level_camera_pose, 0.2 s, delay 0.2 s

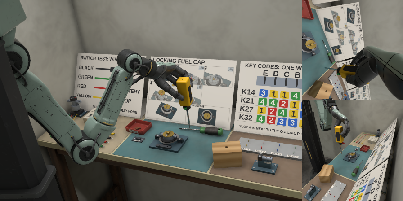R 12 678 1330, 61 76 -20, 30 1 95, 36, tips 21 29 149, 26 84 150, 5 83 149, -16 81 145. Camera 949, -7 46 88, 99 16 0
R503670582561576480530501595036t500500500i500500500m500500500r500500500

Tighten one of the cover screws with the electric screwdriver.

R486675596560577477535501594021t499534488i500480494m500492497r500495499
